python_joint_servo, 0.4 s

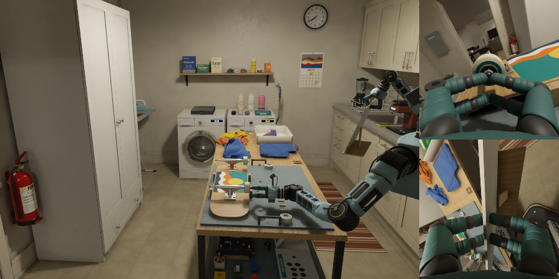R joints 118 67 -70 80 -85 111 -1, 483 -418 410, 42 13 -90, -86 -27 -44, 0, tips 19 -7 107, 19 6 107, -19 6 107, -19 -7 108. L joints 17 42 -29 91 -46 -67 160, 601 473 89, 70 71 0, 66 -65 -39, 3, tips 19 9 109, 19 -10 109, -19 -6 108, -19 6 108. Torso joints 690. Base. Camera -370 1493 738, 75 -60 -26, -63 -78 -1
right.servo_j([2.055, 1.169, -1.220, 1.392, -1.490, 1.933, -0.009])
right.gripper.move(0.000)
right.move_thumb(0.019, -0.007, 0.107)
right.move_index(0.019, 0.006, 0.107)
right.move_middle(-0.019, 0.006, 0.107)
right.move_ring(-0.019, -0.007, 0.108)
left.servo_j([0.295, 0.738, -0.502, 1.592, -0.804, -1.172, 2.791])
left.gripper.move(0.003)
left.move_thumb(0.019, 0.009, 0.109)
left.move_index(0.019, -0.010, 0.109)
left.move_middle(-0.019, -0.006, 0.108)
left.move_ring(-0.019, 0.006, 0.108)
torso.move(0.690)
base.move(0.000, 0.000, 0.000)

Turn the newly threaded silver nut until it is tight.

right.servo_j([2.057, 1.169, -1.219, 1.392, -1.490, 1.933, -0.009])
right.move_thumb(0.019, 0.003, 0.097)
right.move_index(0.019, -0.007, 0.097)
right.move_middle(-0.019, -0.007, 0.097)
right.move_ring(-0.019, 0.009, 0.090)
left.servo_j([0.355, 0.866, -0.632, 1.637, -0.697, -1.243, 2.185])
left.gripper.move(0.000)
left.move_thumb(0.019, 0.004, 0.106)
left.move_index(0.019, -0.002, 0.104)
left.move_middle(-0.019, -0.003, 0.105)
left.move_ring(-0.019, 0.002, 0.105)
